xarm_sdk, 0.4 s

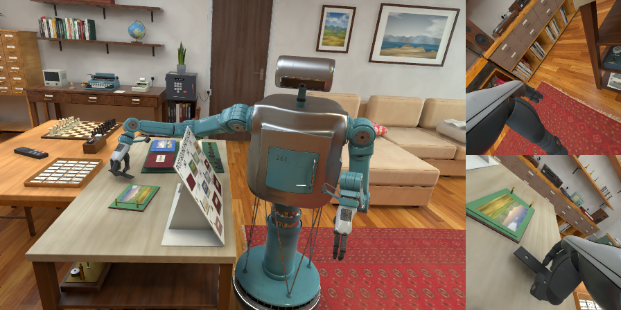R 275 -719 820, 0 0 -100, 99 -12 0, 10, tips 18 29 107, 18 63 108, 6 44 70. L 368 195 760, -17 0 -99, -99 0 17, 96, tips 15 12 123, 21 -106 124, 4 -106 125. Base. Camera 1285 31 1388, -91 -22 -36, -26 96 6
right.set_servo_cartesian([274.6, -719.0, 820.1, -179.7, 0.0, 83.3])
right.set_gripper_position(86)
right.move_thumb(17.9, 28.8, 106.8)
right.move_index(17.8, 63.4, 108.0)
right.move_middle(6.3, 43.6, 69.6)
left.set_servo_cartesian([368.3, 194.6, 759.8, 170.4, -0.1, -90.0])
left.set_gripper_position(850)
left.move_thumb(15.1, 12.0, 123.1)
left.move_index(21.2, -105.7, 124.2)
left.move_middle(4.1, -106.2, 125.3)
base.move(0.0, 0.0, 0.0)

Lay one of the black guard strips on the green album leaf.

right.set_servo_cartesian([274.8, -719.1, 840.8, -179.7, 0.0, 83.3])
right.set_gripper_position(0)
right.move_thumb(17.8, 31.5, 104.9)
right.move_index(18.7, 58.3, 105.9)
right.move_middle(6.3, 43.6, 65.2)
left.set_servo_cartesian([368.3, 194.7, 759.6, 170.4, -0.1, -90.0])
base.move(-0.1, 0.1, 0.0)
